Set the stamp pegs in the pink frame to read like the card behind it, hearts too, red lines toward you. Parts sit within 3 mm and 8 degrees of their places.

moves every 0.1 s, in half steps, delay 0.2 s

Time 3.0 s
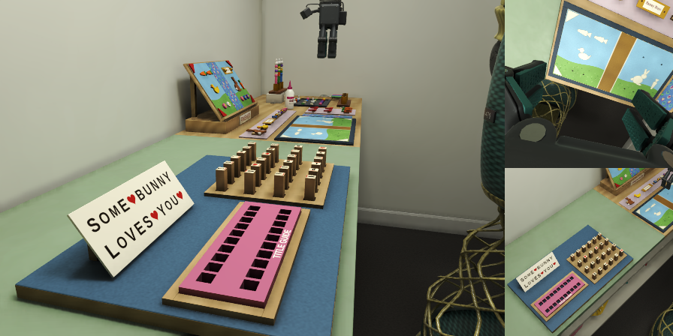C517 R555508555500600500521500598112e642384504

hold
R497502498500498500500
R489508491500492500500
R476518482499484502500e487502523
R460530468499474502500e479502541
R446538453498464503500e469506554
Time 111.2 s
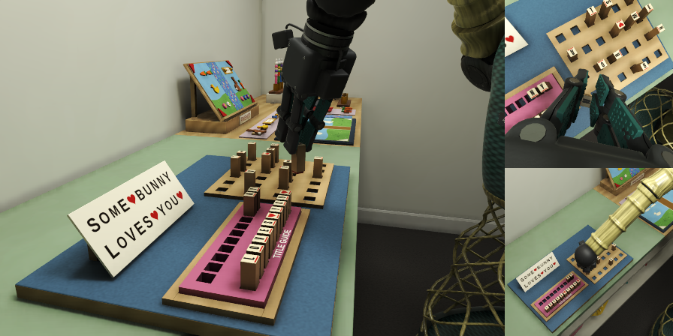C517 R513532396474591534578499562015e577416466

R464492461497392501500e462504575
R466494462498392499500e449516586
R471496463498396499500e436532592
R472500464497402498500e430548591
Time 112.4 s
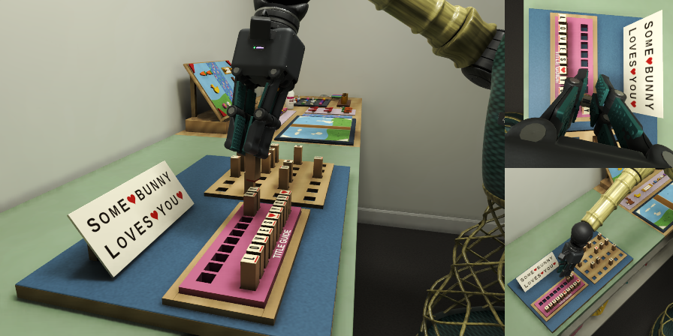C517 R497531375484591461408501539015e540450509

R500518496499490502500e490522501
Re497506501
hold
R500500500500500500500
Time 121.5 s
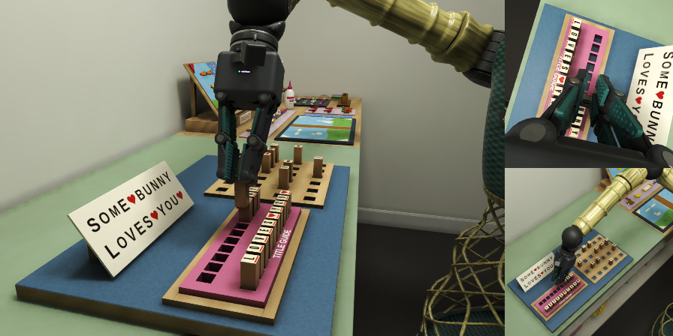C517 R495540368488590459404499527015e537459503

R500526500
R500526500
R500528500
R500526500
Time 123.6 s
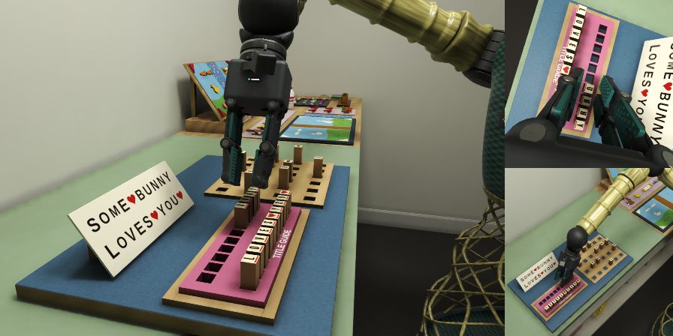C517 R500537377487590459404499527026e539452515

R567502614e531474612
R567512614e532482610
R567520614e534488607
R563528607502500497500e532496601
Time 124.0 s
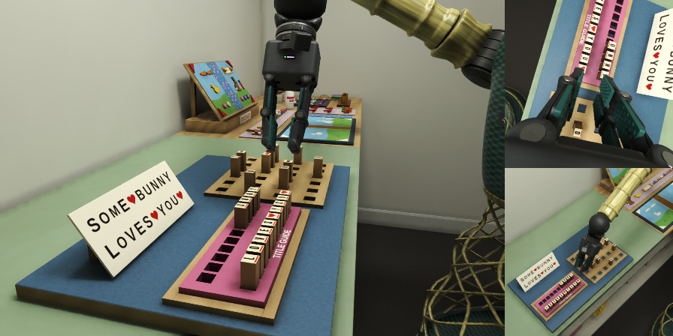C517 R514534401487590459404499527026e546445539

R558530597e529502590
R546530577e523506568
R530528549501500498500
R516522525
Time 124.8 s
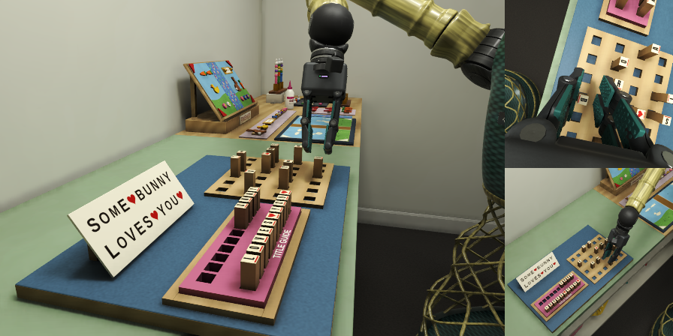C517 R530543428488590459404500527026e554446561

R503526502
R503528502
R500518500
R500510500
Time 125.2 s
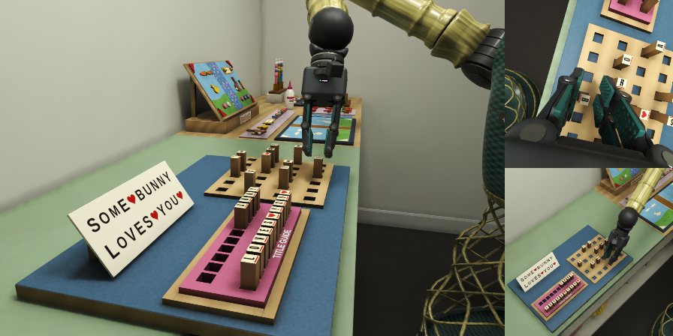C517 R531547428488590459404500527026e553446560

hold
hold
R501498498
hold
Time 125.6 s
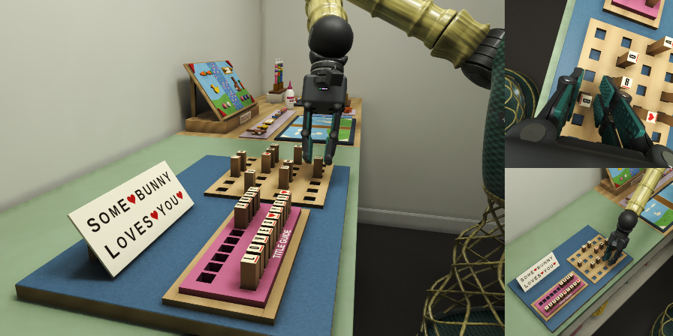C517 R531549428488590459404500527026e553447560

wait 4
R501498498500500500482
hold
hold
hold
R498488499
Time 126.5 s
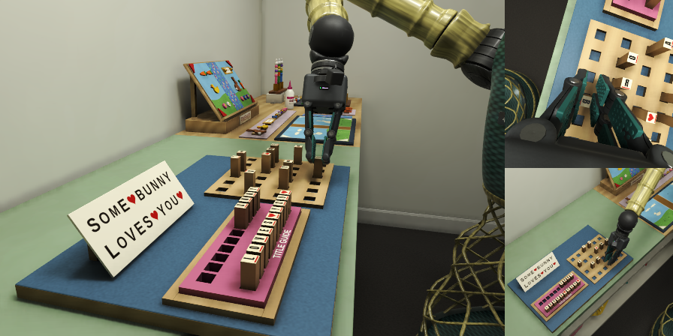C517 R531548428488590459404500527015e553446560

R498466496e507496508
R490442481e506490497
R474428453e498482471
R458432423501500498500e483484440
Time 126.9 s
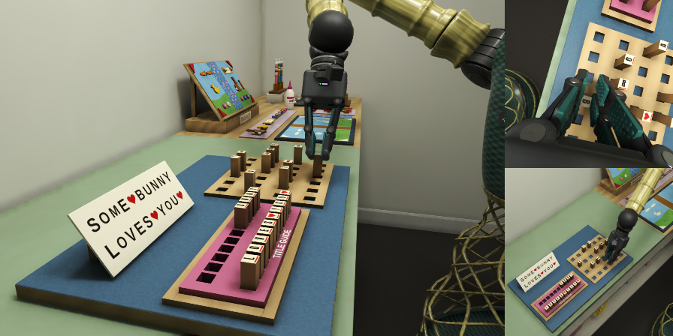C517 R530543427488590459404500528015e554445560

R449450404e473492418
R444468397e468502406
R440480395e467510401
R439488392497500501500
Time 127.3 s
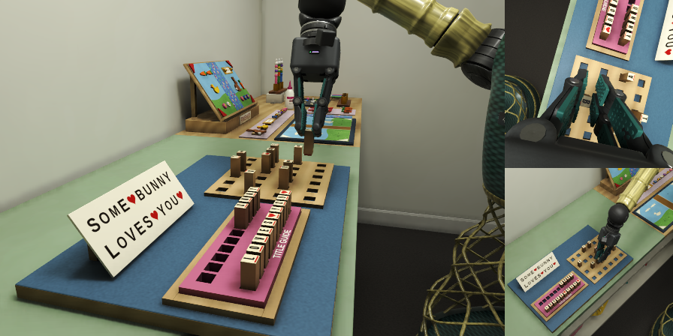C517 R520531410489591460404501527015e548443543

R438496391
R438502391e471530394
R439508392e473538393
R443516398499500502500e479540396
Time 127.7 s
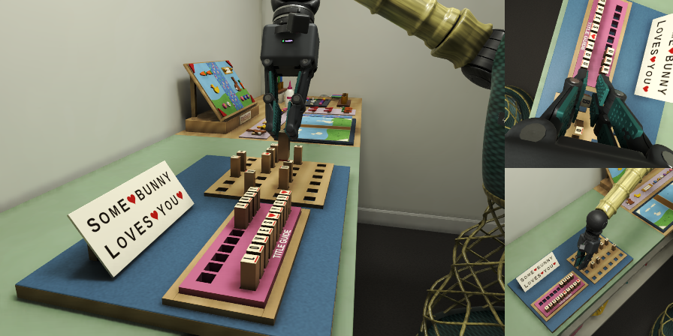C517 R507528387490591459404502527015e541448520

R447520408e485540404
R461524432e489536430
R480528463e492526461
R491522488e496512486
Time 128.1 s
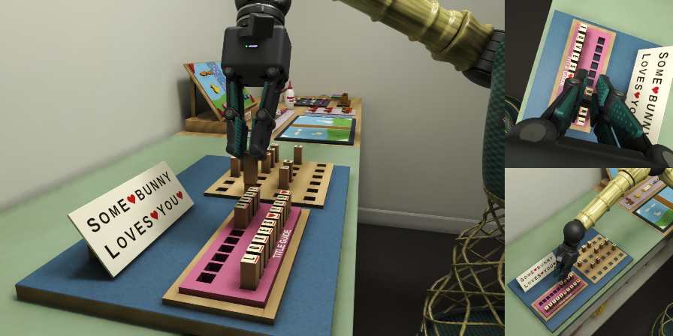C517 R495532366491591459404502527015e537457500

Re498504499
hold
hold
hold
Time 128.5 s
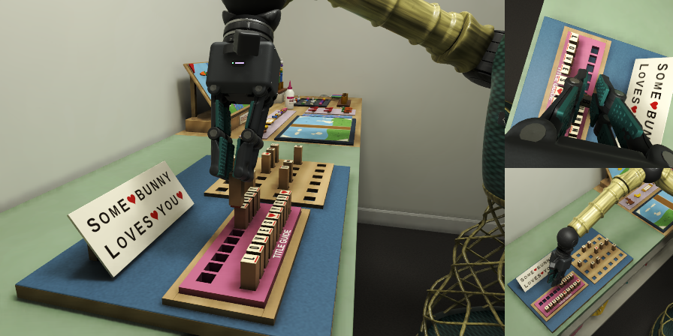C517 R493535363490590459404501527015e537459498

hold
hold
R500500500
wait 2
R500518500499500497500
R500534500
R500544500
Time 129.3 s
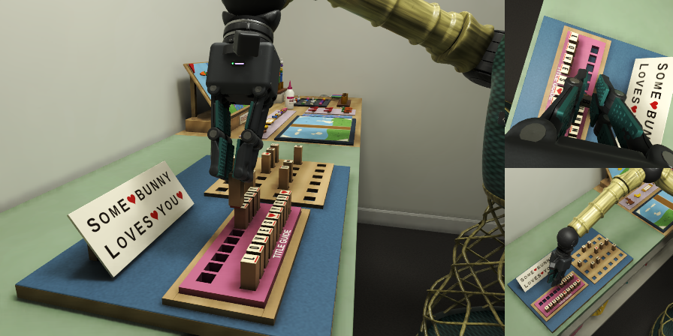C517 R493536363490591459404502527015e537460498

R500538500
R500530500
R500526500
R500528500
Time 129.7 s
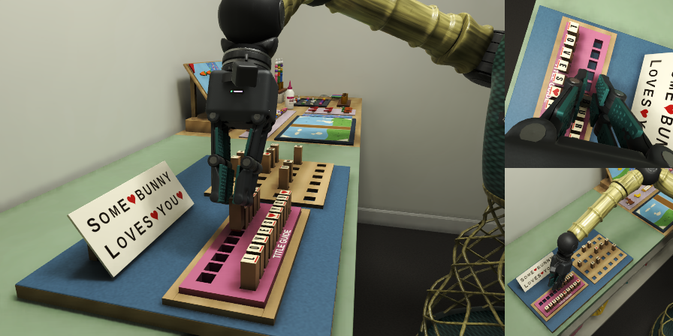C517 R493545363491591458404503527015e535463498

R502530501e493520501
R500530500e493522501
R500526500e496514500
R500512500e499504497
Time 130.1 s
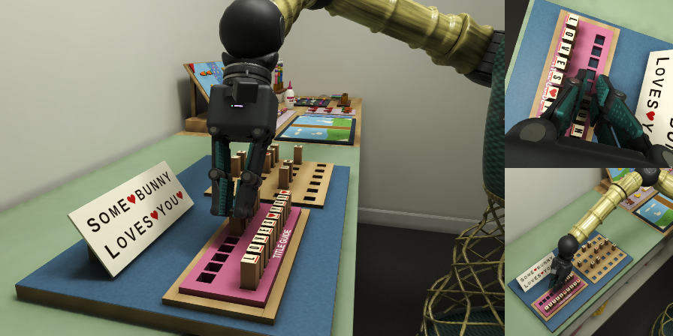C517 R493549363491590458404502527015e535466498

R500504500
hold
R500502500
hold
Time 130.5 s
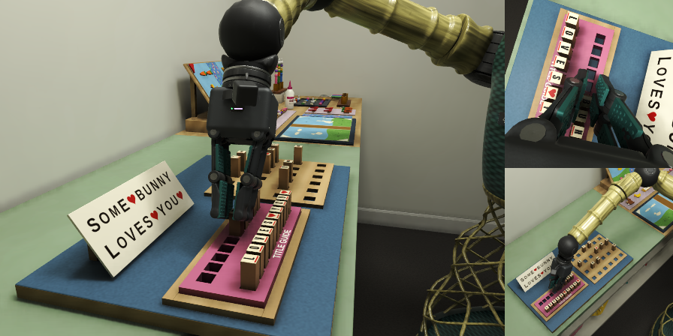C517 R493549363491590458404502527015e535465497

hold
R500502500500500500511
hold
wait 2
R501486503500502500500
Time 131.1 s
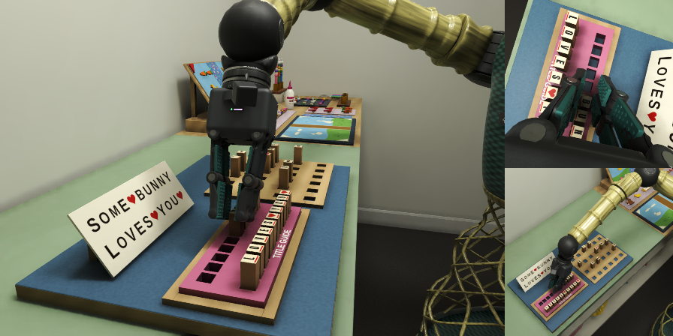C517 R493549363491590458404503527026e535465497

R502466508500508500500
R502452524500528500500
R504450546500554500500e540402514
R505458560500572500500e556384507
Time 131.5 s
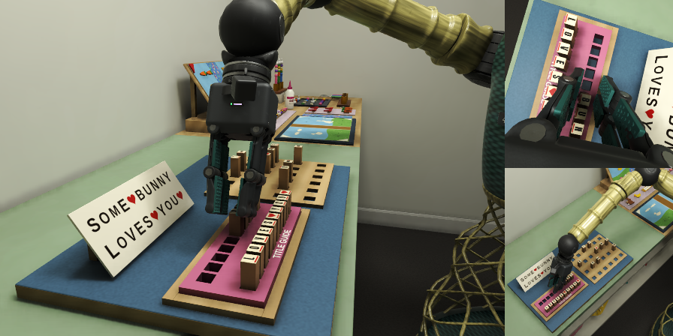C517 R493545364489590459405503532026e537458499

R505470567501578498500e567382492
R505480567501580498500e572390474
R506486570501584498500e576400463
R509490577503588499500e577412454
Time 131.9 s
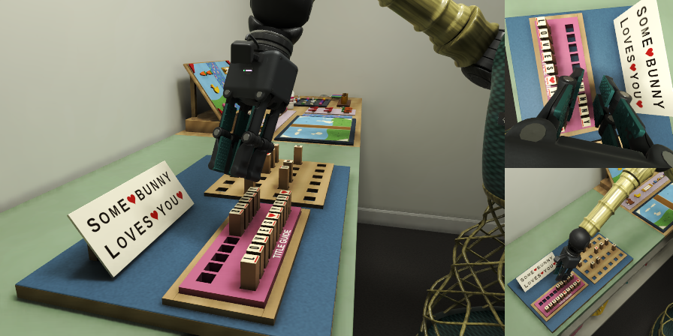C517 R494537378470590470435504576026e551434498

R510492579503592499500e573428447
R512496580503592499500e567442446
R514500581504592498500e556458446
R514502581504594498500e546470450
